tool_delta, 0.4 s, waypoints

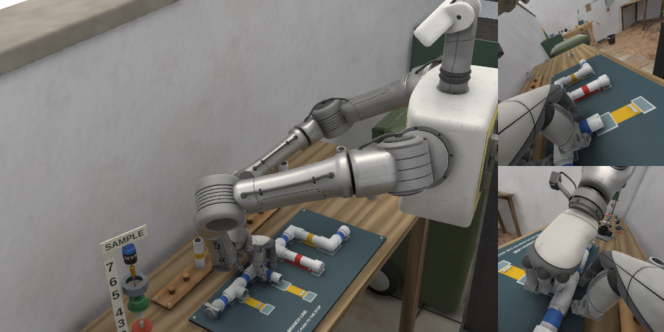R -51 1213 1426, 34 91 -23, -57 0 -82, 17, tips 15 28 134, 16 74 136, 7 47 80, -11 44 71. L 13 1212 1387, 18 98 -11, -54 0 -84, 12, tips 15 -29 134, 17 -67 136, 7 -48 70, -11 -45 62. Base. Camera 1245, -2 52 85, 100 4 0

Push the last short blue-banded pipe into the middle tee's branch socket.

R498500499500500500499t500500500i500499499m500499500r500500500 L500500500500500500488t501493498i501507498m500500500r500500500 B500500500
